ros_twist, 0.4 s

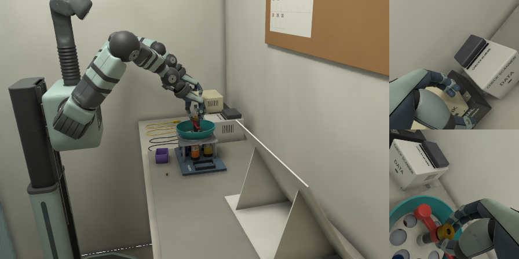R 500 -29 192, 0 0 -100, 98 20 0, 18, tips 11 23 104, 20 55 105, 5 54 104, -8 35 48. L 540 260 197, 1 0 -100, -100 1 -1, 45, tips 12 -10 105, 20 -68 105, 6 -68 105, -9 -34 55. Base. Camera 288 -1310 620, 15 93 -35, 98 -18 -5

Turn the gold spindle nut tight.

right_twist: {linear: {x: -0.002, y: 0.000, z: 0.000}, angular: {x: 0.01, y: 0.01, z: -1.69}}
right_gripper: {position: 0.003}
right_thumb: {thumb_x: 0.000, thumb_y: 0.003, thumb_z: 0.000}
right_index: {index_x: 0.000, index_y: 0.000, index_z: 0.000}
right_middle: {middle_x: 0.000, middle_y: 0.000, middle_z: 0.000}
right_ring: {ring_x: 0.000, ring_y: 0.003, ring_z: -0.003}
left_twist: {linear: {x: 0.000, y: 0.002, z: -0.001}, angular: {x: 0.00, y: 0.00, z: 0.00}}
left_gripper: {position: 0.045}
left_thumb: {thumb_x: 0.000, thumb_y: 0.000, thumb_z: 0.000}
left_index: {index_x: 0.000, index_y: 0.000, index_z: 0.000}
left_middle: {middle_x: 0.000, middle_y: 0.000, middle_z: 0.000}
left_ring: {ring_x: 0.000, ring_y: 0.000, ring_z: 0.000}
cmd_vel: {linear: {x: 0.000, y: 0.000}, angular: {z: 0.000}}
